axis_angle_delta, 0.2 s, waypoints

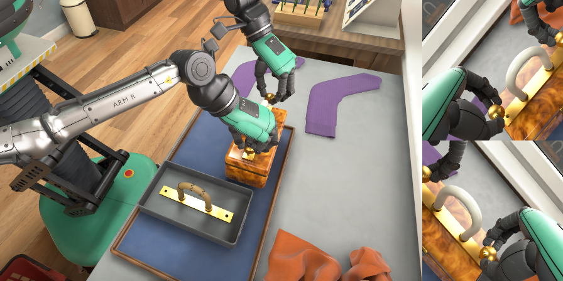R 637 -14 861, 0 1 -100, 98 20 0, 17, tips 15 30 124, 24 61 125, 6 62 125, -10 43 56, -22 42 51. L 652 141 868, 1 0 -100, -91 41 -1, 17, tips 15 -31 124, 24 -62 125, 7 -64 125, -10 -43 56, -22 -41 51. Camera 662 -340 1270, -20 60 -78, 96 29 -3

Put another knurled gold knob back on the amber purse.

right position: 0.0 0.0 0.0; rotation: -0.04 -1.00 0.04 0.1; gripper: 0.2; thumb: 0.1 0.9 -0.2; index: -0.1 -0.4 -0.1; middle: 0.0 -0.5 -0.2; ring: 0.0 0.0 0.0; little: 0.1 -0.1 0.0
left position: -0.1 0.0 -0.7; rotation: 0.08 0.20 0.98 0.4; gripper: 0.2; thumb: 0.2 -1.7 -0.6; index: -0.2 0.9 -0.3; middle: 0.0 0.7 -0.3; ring: 0.0 0.1 0.0; little: 0.1 0.1 0.1
